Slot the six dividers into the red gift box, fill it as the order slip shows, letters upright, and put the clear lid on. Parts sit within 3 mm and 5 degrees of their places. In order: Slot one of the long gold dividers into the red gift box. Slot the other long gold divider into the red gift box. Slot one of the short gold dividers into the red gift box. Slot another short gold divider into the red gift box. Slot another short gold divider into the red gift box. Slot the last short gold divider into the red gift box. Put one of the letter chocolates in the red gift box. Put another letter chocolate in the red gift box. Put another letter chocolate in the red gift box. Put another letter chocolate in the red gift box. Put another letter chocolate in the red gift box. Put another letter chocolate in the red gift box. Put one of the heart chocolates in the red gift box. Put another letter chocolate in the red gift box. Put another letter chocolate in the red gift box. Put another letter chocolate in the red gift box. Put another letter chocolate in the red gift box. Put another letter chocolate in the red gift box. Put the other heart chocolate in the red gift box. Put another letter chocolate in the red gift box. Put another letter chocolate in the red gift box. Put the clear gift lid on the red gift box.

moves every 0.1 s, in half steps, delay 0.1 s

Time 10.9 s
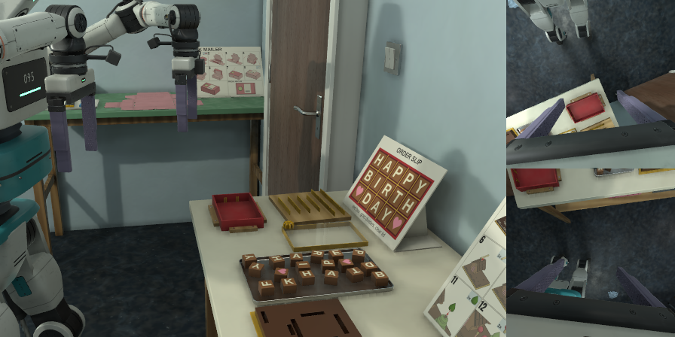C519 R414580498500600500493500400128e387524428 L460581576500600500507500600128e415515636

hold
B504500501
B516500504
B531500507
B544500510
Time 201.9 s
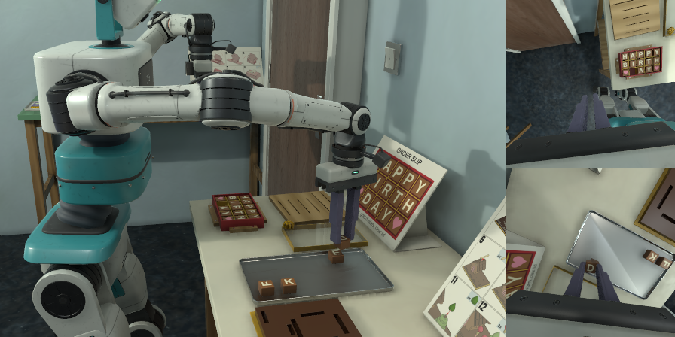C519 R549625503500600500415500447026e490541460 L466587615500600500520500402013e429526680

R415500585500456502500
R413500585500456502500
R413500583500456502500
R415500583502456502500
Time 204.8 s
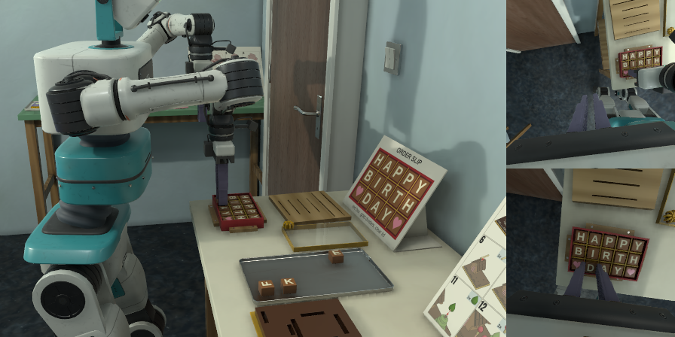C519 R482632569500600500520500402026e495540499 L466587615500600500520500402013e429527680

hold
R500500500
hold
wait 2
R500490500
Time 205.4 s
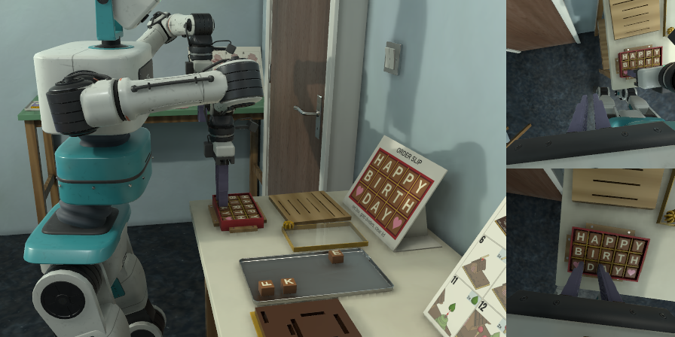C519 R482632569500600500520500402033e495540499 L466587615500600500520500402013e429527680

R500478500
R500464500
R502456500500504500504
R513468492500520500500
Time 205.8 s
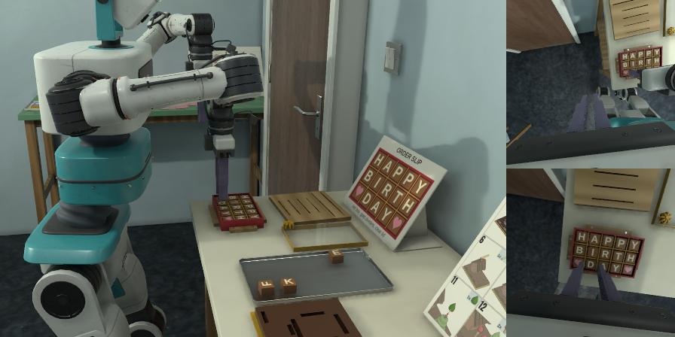C519 R482625569500600500519500402033e494536498 L466587615500600500520500402013e429527680

R526486484500538500513
R543496474500558500500
R554498468500576500510
R560500465500584500500
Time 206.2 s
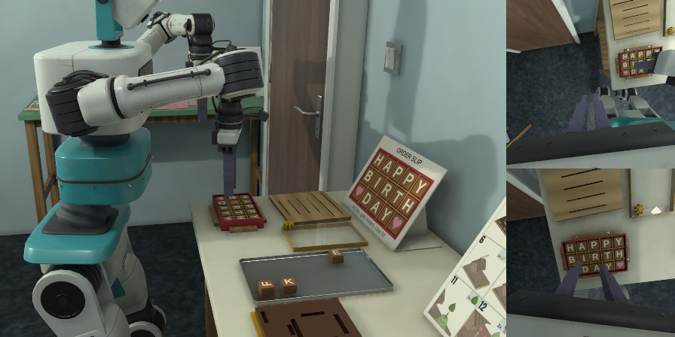C519 R491623563500600500476500403056e495535491 L466587615500600500520500402013e429527680

R559500463500584500509e500492468
R559500463500584500500e498490470
R558500466500586500509e498494474
R560500465500586500500e499498476
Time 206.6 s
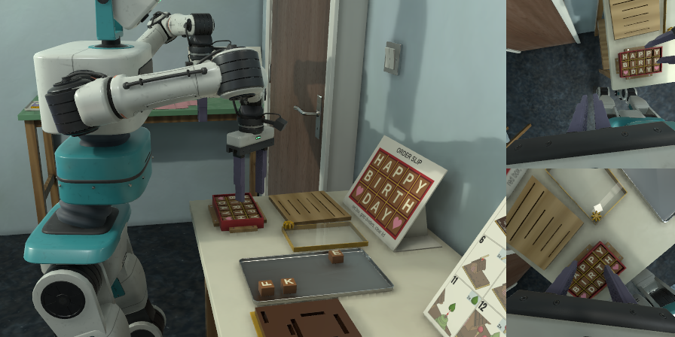C519 R503623556500600500427500431073e494533486 L466587615500600500520500402013e429527680

R560500465500584500509e497494478
R559500463500584500500
R559500463500584500510
R560500465500584500500
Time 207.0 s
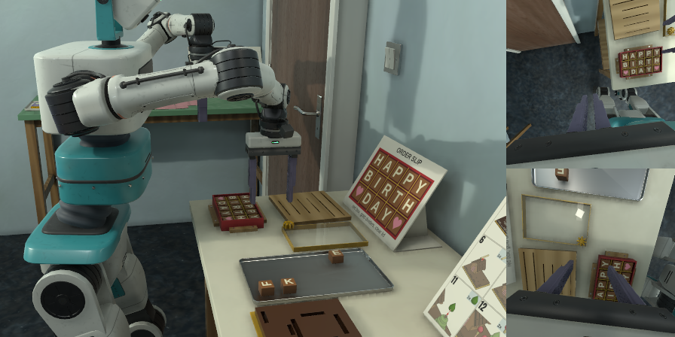C519 R516623548500600500400500491092e494533481 L466587615500600500520500402013e429527680

R560500465500586500509
R558500466498586498500
R558502464498584498509
R558500466500584500500
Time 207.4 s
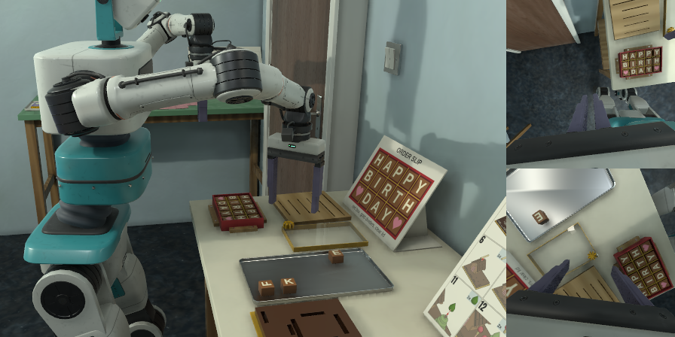C519 R531623539500600500421500561111e494534478 L466587615500600500520500402013e429527680

R559500463500584500508e500500502
R556502466500580498500
R551502473500570498500
R534506481500548498500
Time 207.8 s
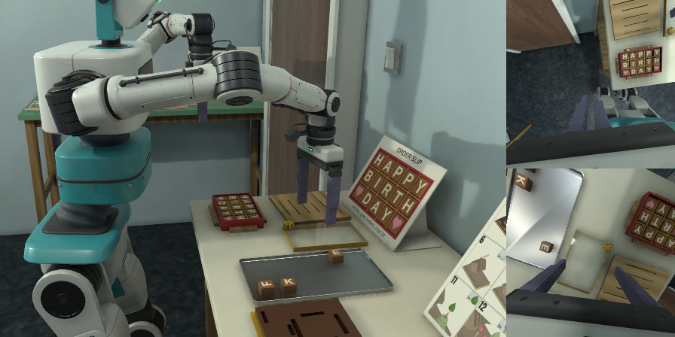C519 R542624533500600500464499593119e494534478 L466587615500600500520500402013e429526680

R519508489500526498500
R507514495500510500500
R502520498500502500503
R500520500
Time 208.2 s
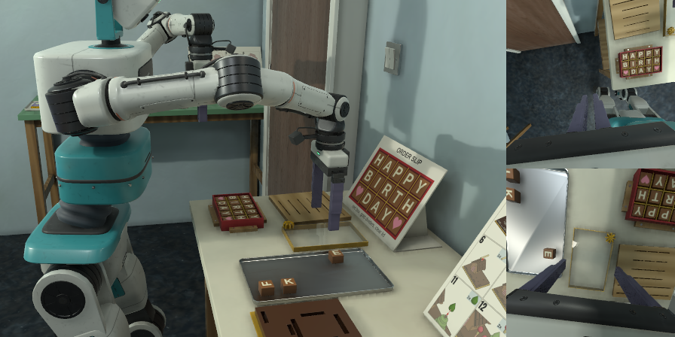C519 R545627530500600500482500598119e495537479 L466587615500600500520500402013e429527680

R500516500
R500512502
R500508500
hold
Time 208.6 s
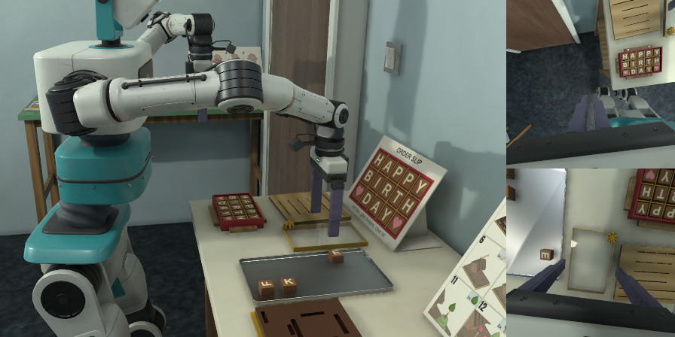C519 R545629531500600500482500598122e495538480 L466587615500600500520500402013e429527680

R500500500
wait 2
R502504500
R502508498
R500518498
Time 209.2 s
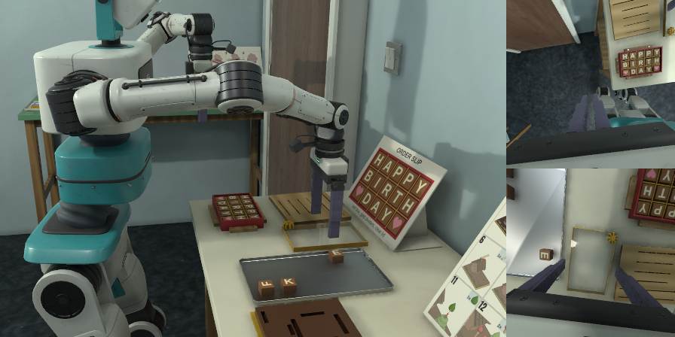C519 R546630530500600500482500598122e495539480 L466587615500600500520500402013e429527680

R500526500
R500530500
R500530500500498500500
R500520500
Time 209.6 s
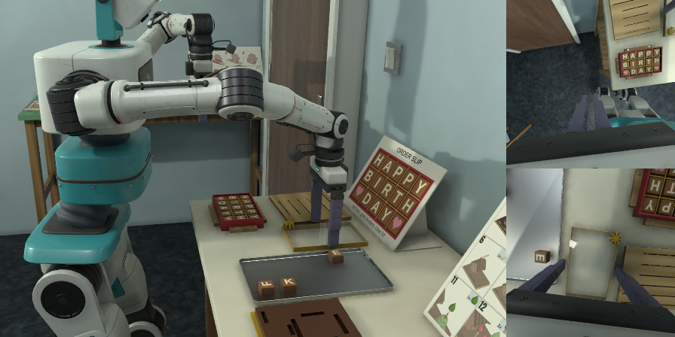C519 R546636530500600500481500598122e495542480 L466587615500600500520500402013e429527680

R500512500
hold
hold
R500498500500500500496
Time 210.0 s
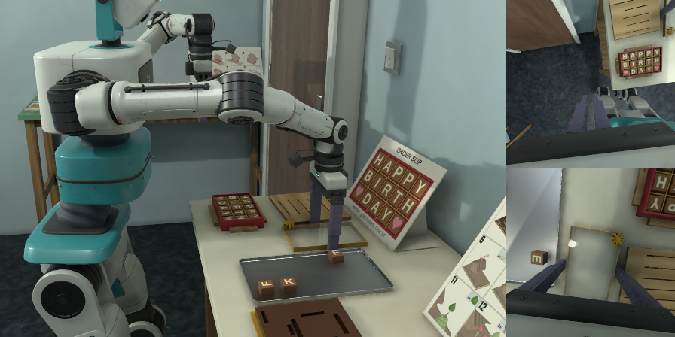C519 R546638530500600500481500598122e496544481 L466587615500600500520500402013e429527680

hold
R500500500
R500500500500500500496
hold
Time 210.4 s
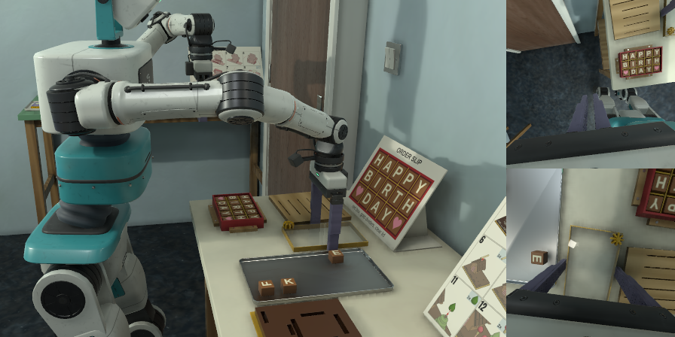C519 R546638530500600500481500598114e496544481 L466587615500600500520500402013e429527680

R500500500500500500496
hold
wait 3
R500484500
R500464502
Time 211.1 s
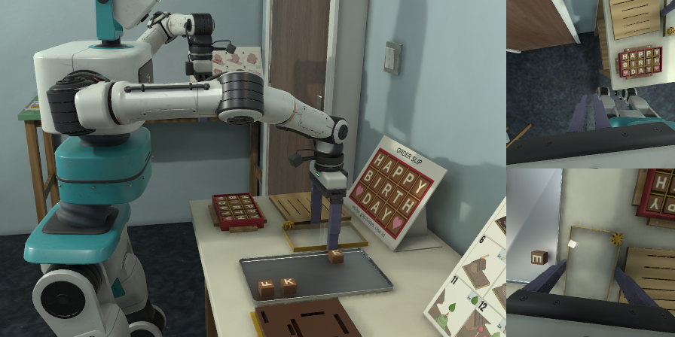C519 R546638530500600500481500598113e496543481 L466587615500600500520500402013e429527680

R500440502
R494428503500496500500
R474446514500478500500
R450478529498458500500
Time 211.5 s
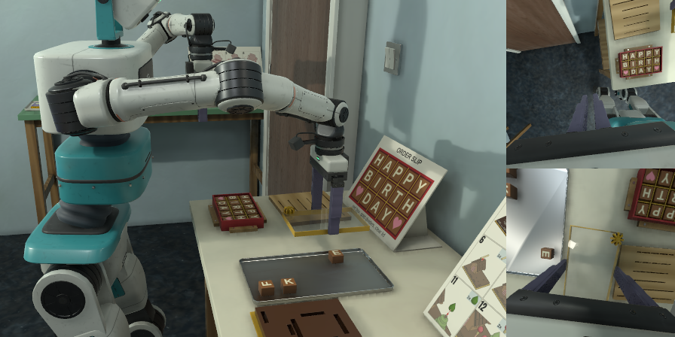C519 R545626531500600501479500598113e495537479 L466587615500600500520500402013e429527680

R425494545498438500500e494476501
R407498555500422502500e495476505
R397500561500414502500
R395500561500412502500
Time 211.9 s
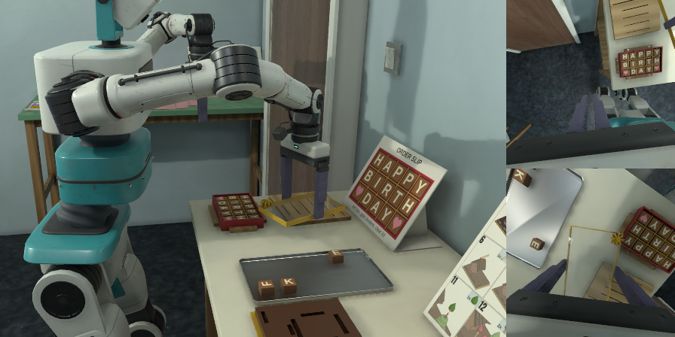C519 R530623540501600500438501579113e493531479 L466587615500600500520500402013e429527680

R397500561500414502500
R399500561500416502500
R403502558500418502500
R410504551500426502500
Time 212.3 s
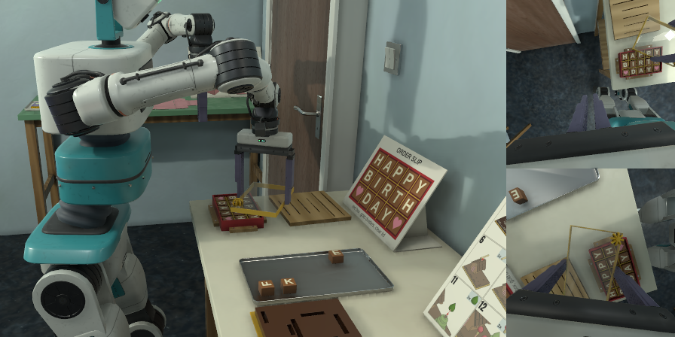C519 R507623554501600500403501523113e493530484 L466587615500600500520500402013e429527680

R438506535500450502500
R467508521500472502500
R487514508
R498520502502498500500
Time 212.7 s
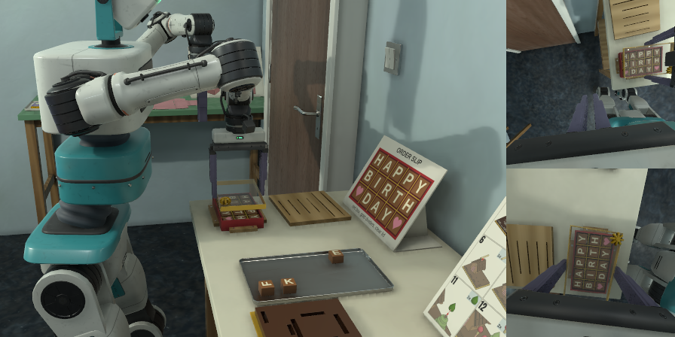C519 R493624562500600500402500481113e494531492 L466587615500600500520500402013e429527680

R500520500
R500516498
R502512500
R502508500
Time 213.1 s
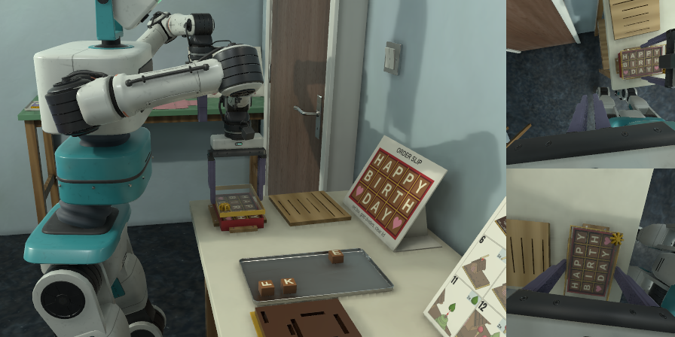C519 R492629562500600500402500480113e494533492 L466587615500600500520500402013e429527680

hold
R500500500
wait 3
R500502500
R500506498
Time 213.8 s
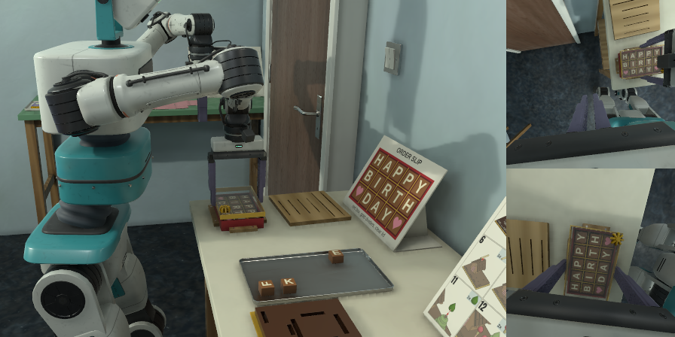C519 R492630562500600500402500480113e494534492 L466587615500600500520500402013e429527680

R500510498
R500514500
R500516500
R498516500e499502510
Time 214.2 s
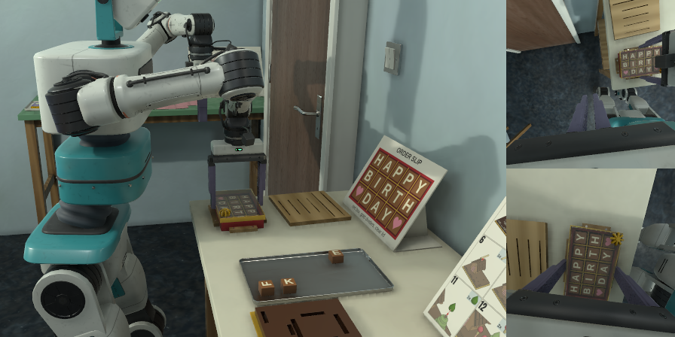C519 R492633562500600500402500480113e495536493 L466587615500600500520500402013e429527680

R498512500
R500506500
hold
hold
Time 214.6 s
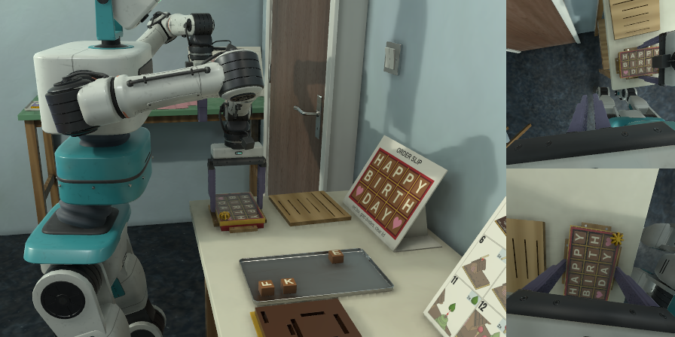C519 R492634562500600500402500480113e495535494 L466587615500600500520500402013e429527680

R500504500500500500515
hold
hold
hold
hold
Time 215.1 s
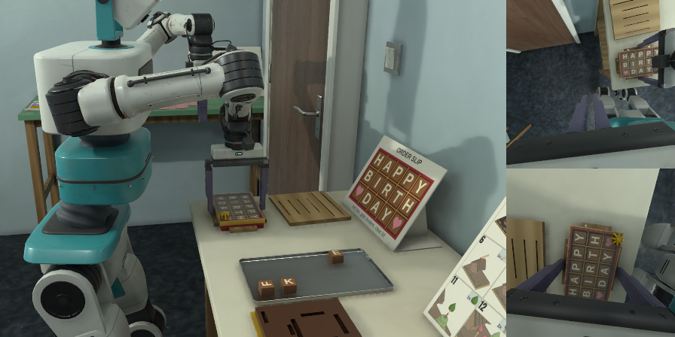C519 R492635562500600500402500480128e495536494 L466587615500600500520500402013e429527680

hold
R500490500
R500478500
R500456500
R501436504
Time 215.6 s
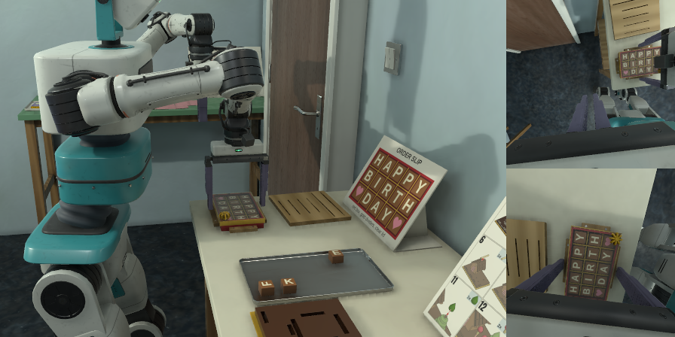C519 R492629562500600500402500480128e494533492 L466587615500600500520500402013e429527680

R498424514
R494422529
R490424544
R487430552
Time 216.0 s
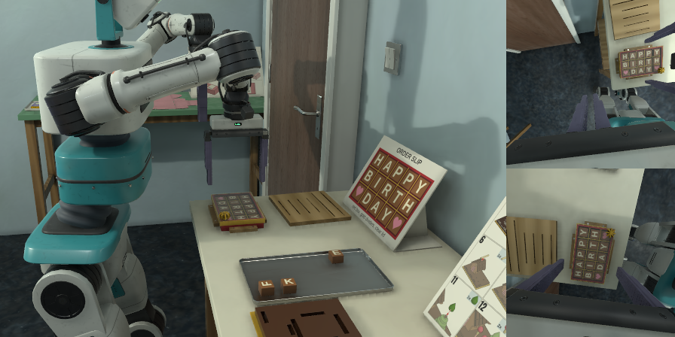C519 R491614567500600500402500480128e492527493 L466587615500600500520500402013e429527680

R492450542
R495472523
R497488508
hold
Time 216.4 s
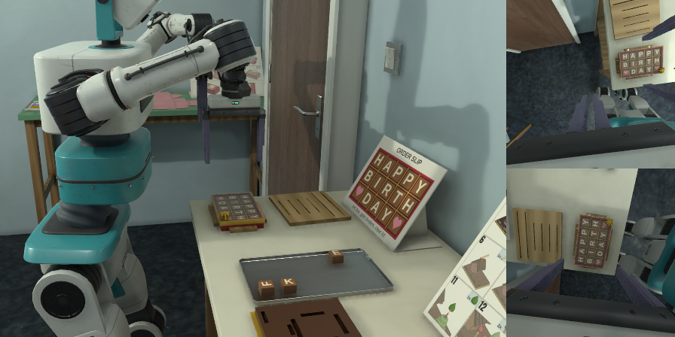C519 R490605574500600500402500480128e490523500 L466587615500600500520500402013e429527680

hold
hold
hold
hold
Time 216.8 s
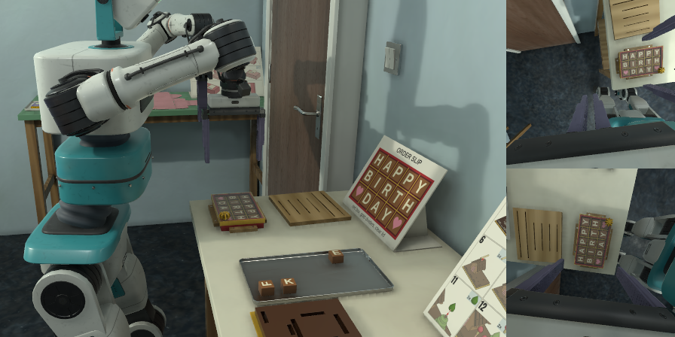C519 R489605574500600500402500480128e490523500 L466587615500600500520500402013e429527680

hold
hold
hold
hold
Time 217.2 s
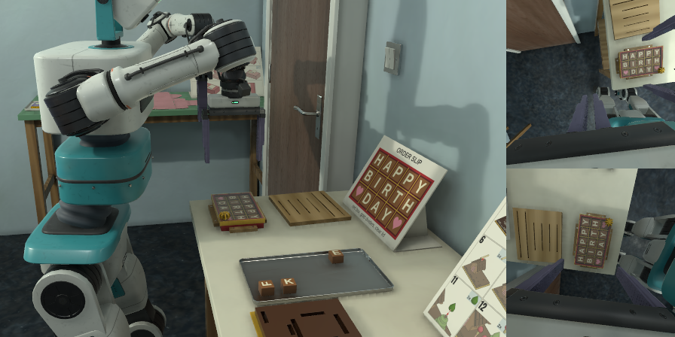C519 R489605574500600500402500480128e490523500 L466587615500600500520500402013e429527680

done
